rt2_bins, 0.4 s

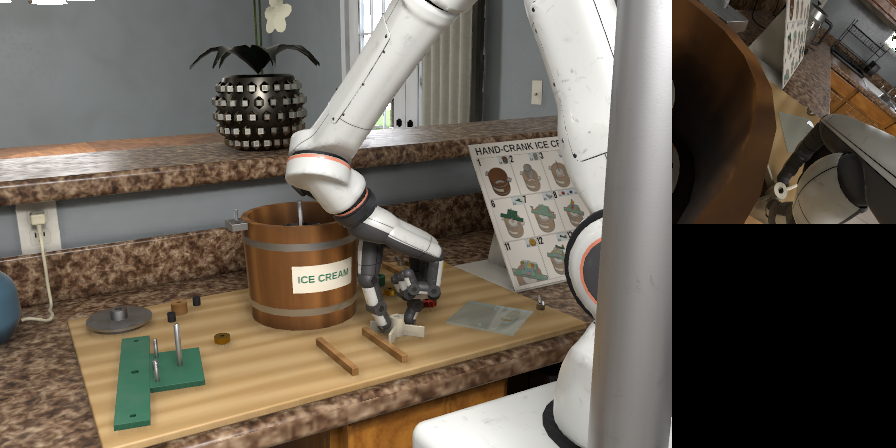R 490 14 44, 0 0 -100, -2 -100 0, 11, tips 21 43 176, 22 89 178, 9 62 105, -14 57 94, -30 56 84. Base. Camera -346 516 430, 88 -42 -24, -44 -90 -3

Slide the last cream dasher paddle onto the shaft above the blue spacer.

0 128 128 128 128 128 128 255 128 132 128 129 124 128 128 128 128 128 128 128 128 128 128 128 128 128
